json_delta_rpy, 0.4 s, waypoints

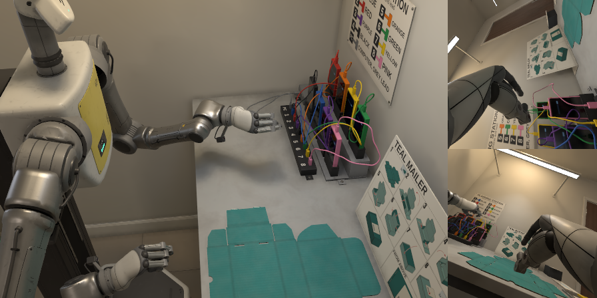R 275 -238 100, 84 31 -44, 47 -2 88, 9, tips 17 33 122, 18 68 124, 7 47 81, -11 44 71. L 622 140 206, 98 11 -16, -17 90 -41, 9, tips 17 -33 122, 18 -69 123, 7 -47 80, -11 -44 71. Base. Camera 399 -912 1025, 3 76 -65, 100 -8 -4

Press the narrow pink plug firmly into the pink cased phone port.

{"right": {"position": {"x": 0.3, "y": -0.3, "z": -0.4}, "rotation": {"roll": 0.0, "pitch": 0.1, "yaw": 0.0}, "thumb": {"thumb_x": 0.2, "thumb_y": 0.1, "thumb_z": 0.0}, "index": {"index_x": -0.1, "index_y": -0.1, "index_z": 0.0}, "middle": {"middle_x": -0.1, "middle_y": 0.0, "middle_z": 0.1}, "ring": {"ring_x": -0.2, "ring_y": 0.2, "ring_z": -0.3}}, "left": {"position": {"x": -124.1, "y": 27.9, "z": -34.7}, "rotation": {"roll": -27.0, "pitch": 1.6, "yaw": -3.5}, "grip": 0.08, "thumb": {"thumb_x": 0.6, "thumb_y": 0.2, "thumb_z": 0.0}, "index": {"index_x": 0.2, "index_y": -0.1, "index_z": -0.2}, "middle": {"middle_x": 0.0, "middle_y": 0.0, "middle_z": -0.7}, "ring": {"ring_x": 0.0, "ring_y": 0.0, "ring_z": -0.2}}, "base": {"forward": 0.1, "left": 0.0, "turn_left": 0.0}}
